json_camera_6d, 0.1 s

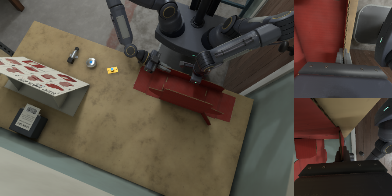R 114 -150 1070, 89 40 22, 35 -90 25, 3. L 248 -98 1077, -1 26 96, 35 -90 25, 3. Base. Camera 1049, 1 -26 -97
{"right": {"position": [0.114, -0.150, 1.070], "rotation": [-0.295, 0.145, 0.945, 0.351, -0.903, 0.248], "gripper": 0.003}, "left": {"position": [0.248, -0.098, 1.077], "rotation": [-0.938, -0.337, 0.085, 0.347, -0.904, 0.250], "gripper": 0.003}, "base": [0.000, 0.000, 0.000]}

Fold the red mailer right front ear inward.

{"right": {"position": [0.115, -0.150, 1.073], "rotation": [-0.302, 0.143, 0.943, 0.349, -0.904, 0.249], "gripper": 0.030}, "left": {"position": [0.248, -0.097, 1.080], "rotation": [-0.936, -0.341, 0.086, 0.351, -0.904, 0.242], "gripper": 0.000}, "base": [0.000, 0.000, 0.000]}
